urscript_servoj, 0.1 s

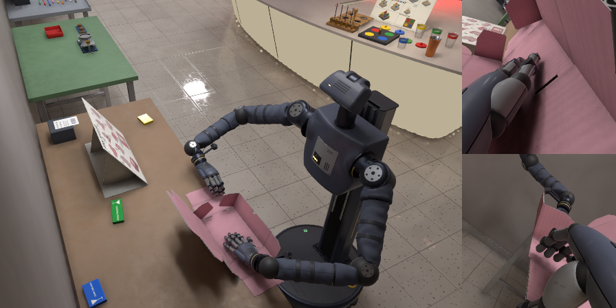R joints 44 59 -53 81 137 -77 -93, 473 -244 807, -4 50 -87, -8 86 50, 74, tips 16 1 124, 21 90 125, 4 90 125, -13 91 122, -28 92 108. L joints 48 40 -58 85 108 -56 -71, 534 97 758, 9 -31 -95, 0 95 -31, 30, tips 56 -103 74, 27 -143 97, 5 -153 102, -18 -145 97, -39 -121 88. Torso joints 597. Base. Camera 1040 853 2045, -38 -67 -64, -88 48 3
servoj([0.7607, 1.0234, -0.9208, 1.4205, 2.3851, -1.3392, -1.6187]) # right
rq_move(59) # right
set_thumb([0.016, 0.001, 0.124]) # right
set_index([0.021, 0.090, 0.125]) # right
set_middle([0.004, 0.090, 0.125]) # right
set_ring([-0.013, 0.091, 0.122]) # right
set_little([-0.028, 0.092, 0.108]) # right
servoj([0.8361, 0.7059, -1.0204, 1.4803, 1.8826, -0.9803, -1.2408]) # left
rq_move(176) # left
set_thumb([0.056, -0.103, 0.074]) # left
set_index([0.027, -0.143, 0.097]) # left
set_middle([0.005, -0.153, 0.102]) # left
set_ring([-0.018, -0.145, 0.097]) # left
set_little([-0.039, -0.121, 0.088]) # left
set_torso([0.597])
set_base([0.000, 0.000, 0.0000])

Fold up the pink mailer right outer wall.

servoj([0.7913, 1.0315, -0.9079, 1.4657, 2.3819, -1.3337, -1.5541]) # right
rq_move(94) # right
set_thumb([0.014, 0.004, 0.124]) # right
set_index([0.021, 0.089, 0.125]) # right
servoj([0.8476, 0.7022, -1.0424, 1.4774, 1.8500, -0.9865, -1.2229]) # left
rq_move(215) # left
set_index([0.028, -0.137, 0.103]) # left
set_middle([0.006, -0.146, 0.109]) # left
set_little([-0.040, -0.123, 0.085]) # left
set_base([0.000, 0.000, 0.0002])
